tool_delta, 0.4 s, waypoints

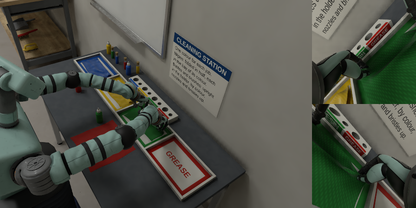R 96 1042 918, 0 100 1, 81 0 58, 2, tips 13 30 105, 18 44 106, 4 46 105. L -4 1043 1067, 1 100 0, -81 0 -58, 0, tips 11 -34 104, 18 -44 106, 3 -48 105. Base. Camera 1066, 5 68 73, 100 -7 0

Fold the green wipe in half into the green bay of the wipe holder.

R501500501500500501517t500490500i500513501m500512501 L500500500500499500520t502513501i500487501m500489501 B500499500
